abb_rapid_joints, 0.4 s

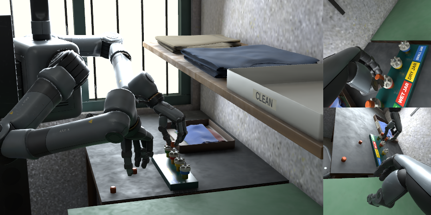R joints -55 21 67 121 -82 98 105, 137 -467 135, -1 -2 -100, 82 58 -2, 46, tips 16 16 124, 26 78 124, 6 78 124, -13 40 66. L joints 91 16 -95 108 40 -53 82, 392 -257 100, 3 -6 -100, -62 78 -7, 8, tips 17 -33 123, 25 -60 124, 6 -56 124, -14 -43 56. Torso joints 560. Base. Camera -443 -1588 633, 49 83 -26, 86 -51 -1
T_ROB_R: MoveAbsJ [-54.6,20.9,67.0,121.0,-82.5,97.8,104.9], vmax, fine, tool0;
T_ROB_R: g_MoveTo 45.7;
T_ROB_R: Set_thumb [16.4,15.7,123.6];
T_ROB_R: Set_index [26.4,78.0,124.2];
T_ROB_R: Set_middle [5.6,77.7,124.2];
T_ROB_R: Set_ring [-13.1,40.1,66.3];
T_ROB_L: MoveAbsJ [91.4,16.4,-95.4,108.0,39.8,-52.7,82.0], vmax, fine, tool0;
T_ROB_L: g_MoveTo 8.2;
T_ROB_L: Set_thumb [17.2,-33.3,123.0];
T_ROB_L: Set_index [24.7,-60.1,124.1];
T_ROB_L: Set_middle [5.6,-55.8,124.4];
T_ROB_L: Set_ring [-13.5,-42.5,56.3];
Set_torso [559.7];
Set_base [0.0,0.0,0.0];

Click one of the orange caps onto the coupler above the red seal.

T_ROB_R: g_MoveTo 45.5;
T_ROB_R: Set_thumb [16.4,15.5,123.6];
T_ROB_R: Set_index [26.6,78.7,124.1];
T_ROB_R: Set_middle [5.6,78.4,124.2];
T_ROB_R: Set_ring [-13.2,40.4,66.0];
T_ROB_L: MoveAbsJ [91.0,16.0,-95.6,107.6,39.3,-52.6,82.1], vmax, fine, tool0;
T_ROB_L: g_MoveTo 0.0;
T_ROB_L: Set_thumb [19.2,-52.3,116.2];
T_ROB_L: Set_index [23.7,-50.2,120.4];
T_ROB_L: Set_middle [5.6,-46.1,119.8];
T_ROB_L: Set_ring [-13.4,-42.3,56.7];
